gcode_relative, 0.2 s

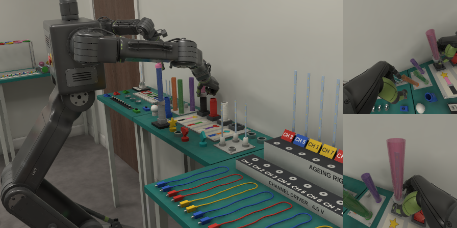R 598 114 863, -11 56 -82, 98 17 -1, 19, tips 15 23 125, 15 71 125, 7 43 73, -10 40 66, -21 39 59. L 473 240 985, 0 0 -100, -92 -39 1, 20, tips 15 -22 124, 15 -72 125, 6 -43 74, -10 -40 66, -21 -39 59. Base. Camera -184 -1518 1352, 34 89 -31, 93 -37 -6

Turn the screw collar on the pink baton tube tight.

T1 G91 G1 X-0.6 Y-0.6 Z-0.9 A0.0 B0.0 C-2.6 S2.1
T1 M100 (thumb) 0.2 11.6 -2.3
T1 M100 (index) 0.9 -11.2 -2.0
T1 M100 (middle) 0.0 -0.1 -3.8
T1 M100 (ring) 0.0 -0.1 -3.7
T1 M100 (little) 0.0 0.6 -3.2
T2 G91 G1 X0.0 Y0.0 Z0.0 A0.0 B0.0 C0.0 S20.9
